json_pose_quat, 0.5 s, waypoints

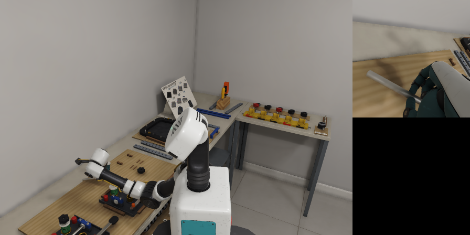R 552 -483 862, 3 3 -100, 33 -94 -2, 0, tips 17 36 106, 19 55 108, 6 45 63, -10 42 56, -22 41 51. Base. Camera 3 635 1773, 12 -90 -42, -99 -14 2
{"arm": {"position": [0.552, -0.483, 0.862], "rotation": [0.012, -0.985, -0.169, -0.016], "gripper": 0.000, "thumb": [0.017, 0.036, 0.106], "index": [0.019, 0.055, 0.108], "middle": [0.006, 0.045, 0.063], "ring": [-0.010, 0.042, 0.056], "little": [-0.022, 0.041, 0.051]}, "base": [0.000, 0.000, 0.000]}

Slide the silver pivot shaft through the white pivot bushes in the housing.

{"arm": {"position": [0.530, -0.523, 0.892], "rotation": [0.018, -0.908, -0.417, -0.025], "thumb": [0.021, 0.057, 0.091], "index": [0.024, 0.033, 0.090], "ring": [-0.010, 0.041, 0.057], "little": [-0.021, 0.042, 0.051]}}
